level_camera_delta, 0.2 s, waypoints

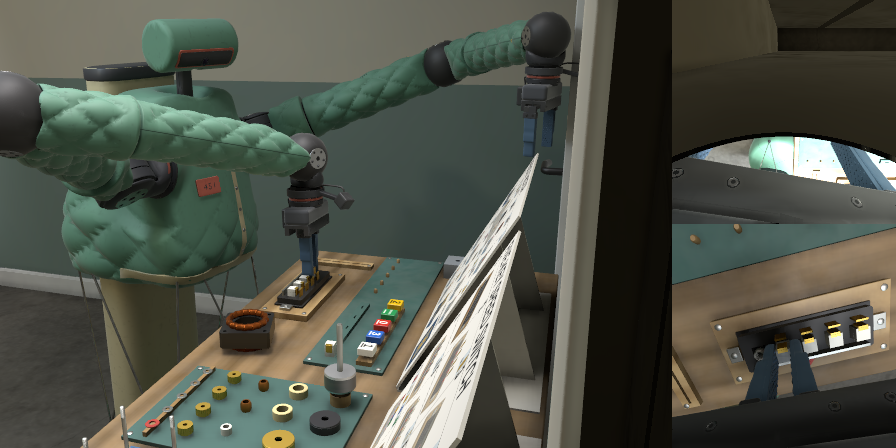R -55 448 1217, 3 100 -7, -33 -6 -94, 14. L 396 244 1341, 0 100 0, -53 0 -85, 110. Camera 491, 0 29 96, 100 1 0

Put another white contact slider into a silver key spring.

R500503500500500500495 L500500500
